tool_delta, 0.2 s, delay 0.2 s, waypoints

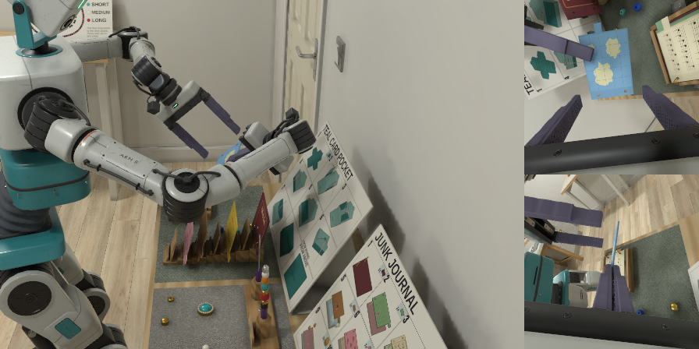R -55 693 1339, -58 56 60, 69 72 -1, 1. L -96 678 1425, 69 72 -1, -71 68 18, 110. Base. Camera 865, 1 48 88, 100 -2 0

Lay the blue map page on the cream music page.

R500499499500500500499 L500501507499500500492 B500500500
